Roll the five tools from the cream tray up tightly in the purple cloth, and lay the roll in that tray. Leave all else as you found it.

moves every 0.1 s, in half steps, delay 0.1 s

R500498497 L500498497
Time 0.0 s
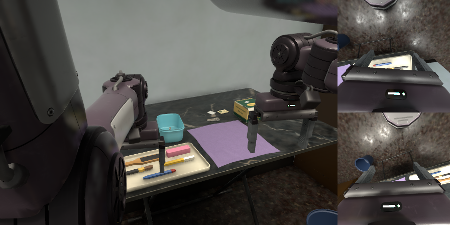C524 R558582370500600500400500492110e588534285 L476601376500600500400500492110e477534286

B502498501
B506494503
B513488506
B520482509
B526476511
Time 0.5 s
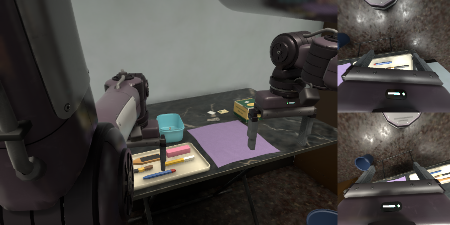C524 R559581374500600500400500490110e590534289 L477600378500600500400500490110e479534288

B531471513
B537466516
B541463518
B544460519
R502500499 B546458520
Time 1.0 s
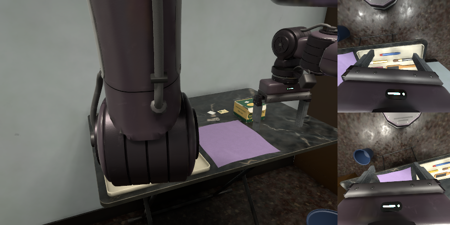C524 R569582397500600500401500484110e603534312 L487601397500600500401500484110e493534305

B549456521
B550455522
B550454522
B549455522
B548456521
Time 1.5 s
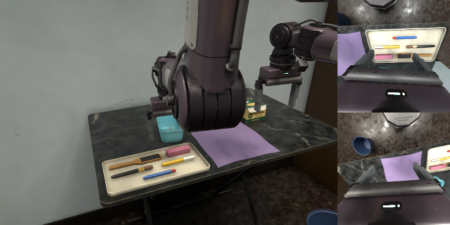C524 R580582430500600500403500476110e621534347 L498601423500600500403500476110e511534331

B546458520
B542461519
B538466517
B534470515
B528474512
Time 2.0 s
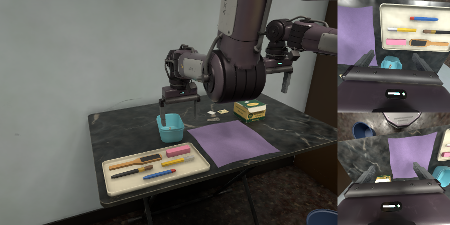C524 R587582459500600499405500469110e634534380 L506601446500600500405500469110e526534356

B522479510
L499498496 B517484507
B510490505
B504496502
hold
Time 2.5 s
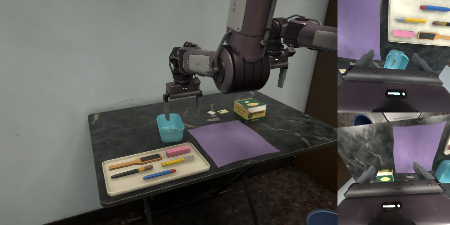C524 R589582471500600499406500466110e640534395 L509601455500600500406500466110e532534368

hold
hold
hold
hold
hold
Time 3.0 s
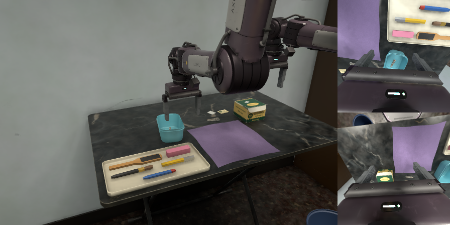C524 R589582471500600500406500466110e639534396 L508601455500600500406500466110e532534368

hold
hold
hold
hold
R497494505503494500500
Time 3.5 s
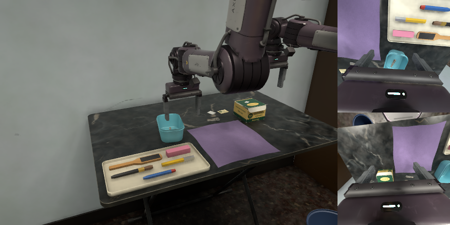C524 R589582471500600500406500466110e639534396 L508601455500600500406500466110e532534368

R486484524514482501500
R470470545525464503500
R451454560537444501500
R434440564546424499500
R420430560552408497500
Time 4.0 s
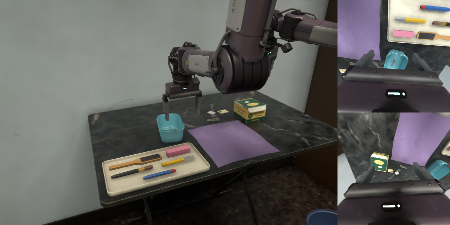C524 R580574482496598522423511437110e643534403 L508601455500600500406500466110e532534368

R412428544555394491500
R413436517556382483500
R429456489551376474500e553452599
R456486461545372466500e557440598
R496518444534372457500e559432588
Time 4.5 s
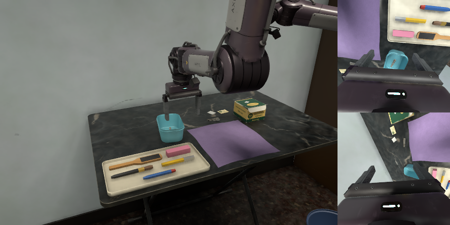C524 R558558488469582548520556419110e655526427 L508601455500600500406500466110e532534368

R542544435524380450500e559426576
R587560436511390447500e559420563
R625566442501402445500e558420548
R650556447493418447500e553424537
R658544453484434451500e546430527
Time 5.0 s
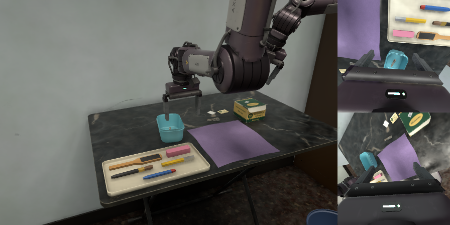C524 R578572472471593524595531494110e673505446 L508601455500600500406500466110e532534368

R650528460480448457500e537440516
R630514466481462464500e529452510
R599506473484474474500e519466505
R562502481489486483500e511480504
R525498490494494492500
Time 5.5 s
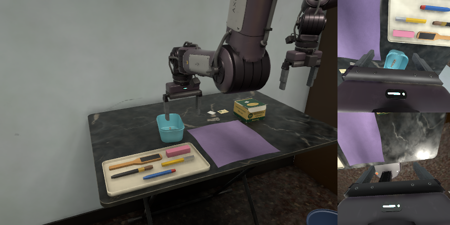C524 R613578463498600502595502530110e684490449 L509601455500600500406500466110e532534368

R506498495
hold
hold
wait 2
R499498496
hold
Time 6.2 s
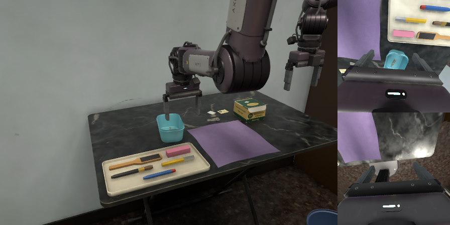C524 R615578462500600500595500532110e685489449 L508601455500600500406500466110e532534368

hold
R497498497
L498498501501502502500
L498492510503506503500
L493482523508516506500
L492472540513528513500
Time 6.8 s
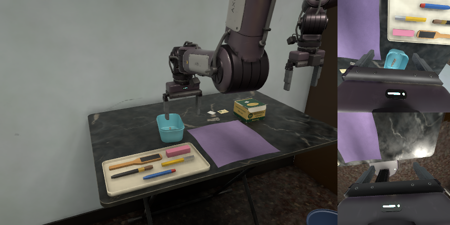C524 R615578462500600500595500532110e684489450 L508600456499600501405499468110e532534368

L494464556520538518500e461494509
R500498497 L502458563521546519500e449492511
L512454562521556522500e445490512
L526454557521564522500e440486512
L536454548519570520500e430478513
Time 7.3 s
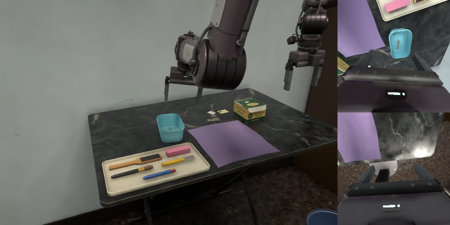C524 R615578462500600500595500532110e685489449 L509590472486597521401485506110e521532370

L535454536519572520500e418470513
L525456518517568517500e408460511
L518466493510562512500e407450509
L511482463499556508500e410442504
L500500430488550504500e416438499
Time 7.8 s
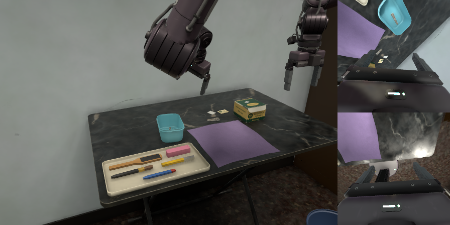C524 R615578462500600500595500532110e685489449 L517579479491590544429464560110e497522372

L487510405480544504500e422436494
L474516387471536503500e433436490
L463518378466526502500e444438489
L456514376466518502500e455444485
L456508383467512501500e465452485
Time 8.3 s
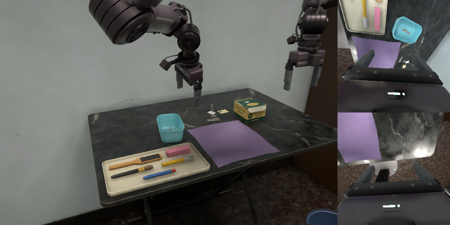C524 R615578462500600500595500532110e685489449 L512582453501597525459477588110e477505369

L462502400470508501500e474460490
L470498422476504502500e482470494
L480498447483502501500e490482498
L491498474
hold
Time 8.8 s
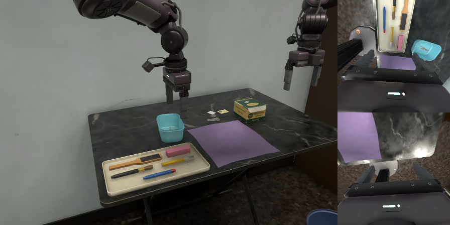C524 R615578462500600500595500532110e685489449 L502583429500600501466499594110e469494365

hold
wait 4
L500498497
L502498496
hold
L502498499
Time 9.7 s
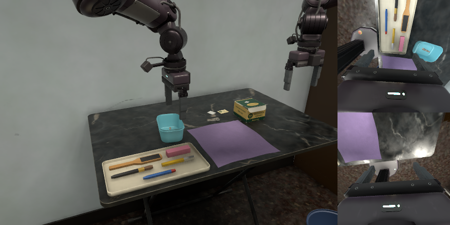C524 R615578462500600500595500532110e685489449 L502583428500600500466500594110e469494364

hold
hold
R502504499e497508503 L500504497e501508504
R502516499e497520503 L500516497e501520504
R500528497e497532503 L500528497e501532504
R500538497e497540503 L502538499e501540504
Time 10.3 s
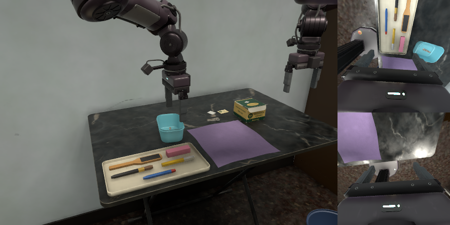C524 R615581462500600500595500532110e685491449 L502585428500600500466500594110e469496365

R502546499e496546501 L502546499e504546505
R500552500e496548501 L502552499e504548505
R502550499e496546501 L502548499e503546503
R503542497e497544500 L502542499e503544503
R503538497e497542500 L500538497e503542503
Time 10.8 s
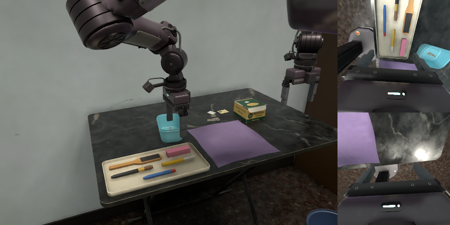C524 R615594462500600500595500531110e684503449 L502599428500600500466500594110e469508365

R500536497e497540503 L500536497e501540504
R500540497e497540503 L500538497e501542504
R502540499e497542503 L502540499e501542504
R502540499e497544503 L502540499e501544504
R502538499e497544503 L500538500e501544504
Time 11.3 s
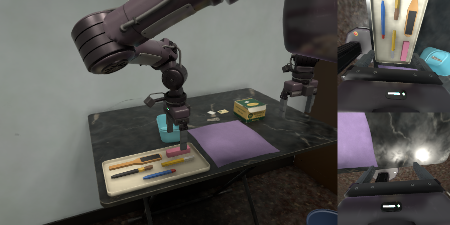C524 R615606462500600500595500532110e684514449 L502610428500600500466500594110e469519365

R502542499e497544503 L500542497e503546503
R502542499e496544501 L500542497e503546503
R500536497e497542503 L502536499e501542504
R500526497e497536503 L502526499e499536506
R502514499e498522501 L502512499e500522503
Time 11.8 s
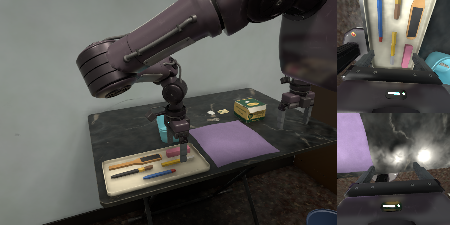C524 R615617461500600499595500532110e684526449 L502621428500600500466500594110e469531365

R500502500
L500500497
hold
hold
hold
R502500499500500500460 L502500499500500500460
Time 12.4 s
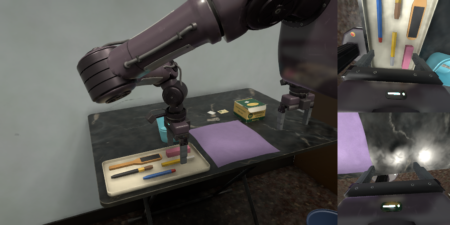C524 R615618462500600500595500532110e685528449 L502622428500600500466500594110e469534364

R502500499500500500460 L502498499500500500460
R502500499502500499460 L500498497500500500460
hold
L500500500500500500460
R500498497500500500460 L500500500500500500460
R500498497500500500460 L502500499500500500460
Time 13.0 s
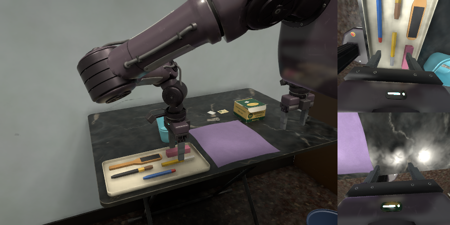C524 R615618462501600500595499532073e684529450 L502622428500600500466500594070e469534365

R502500499500500500460 L502498499500500500460
R502500499500500500460
R502500499500500500460
R500500497500500500464
L500500497
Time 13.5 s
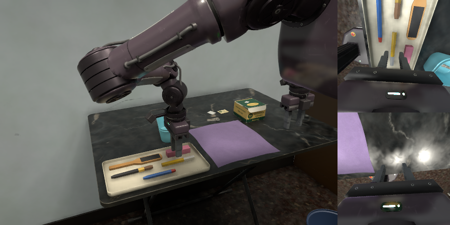C524 R615618462501600500595499532040e684529450 L502622428500600500466500594030e469534365

R502498499
hold
L502510496
L502530496
L502540496
